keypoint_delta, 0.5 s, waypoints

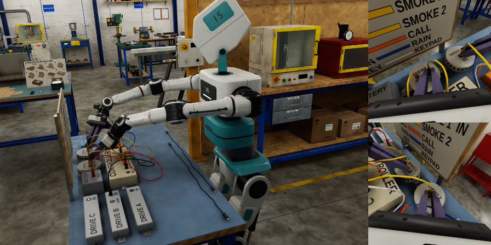R -529 654 1515, -31 70 -64, -90 -1 43, 12. L -477 654 1370, -72 69 6, 8 0 100, 12. Base. Camera 720, -1 34 94, 100 4 0

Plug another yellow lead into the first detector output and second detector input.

R499512499493503507514504497 L498511500504504488506504511 B500500500
